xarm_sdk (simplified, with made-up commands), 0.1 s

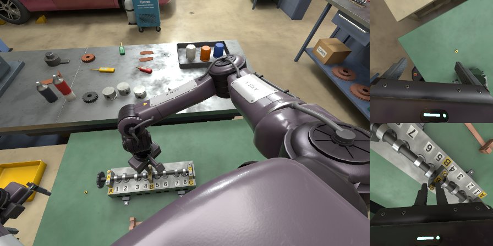R 403 -80 139, 0 0 -100, -26 97 0, 17. L 479 306 182, 0 0 -100, 50 -87 0, 110. Base. Head -36 54. Camera 116 -42 792, 47 -35 -81, -59 -81 0
right.set_servo_cartesian([403.2, -80.4, 138.9, -180.0, -0.1, -165.2])
right.set_gripper_position(135)
left.set_servo_cartesian([479.4, 305.8, 182.0, 179.8, 0.2, 29.8])
left.set_gripper_position(850)
base.move(0.0, 0.0, 0.0)
head.move(-36.0, 54.0)

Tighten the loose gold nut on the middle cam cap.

right.set_servo_cartesian([403.5, -81.1, 139.3, -180.0, -0.2, -163.2])
right.set_gripper_position(189)
left.set_servo_cartesian([479.2, 305.6, 182.1, 179.8, 0.2, 29.8])
base.move(-0.1, -0.1, 0.0)
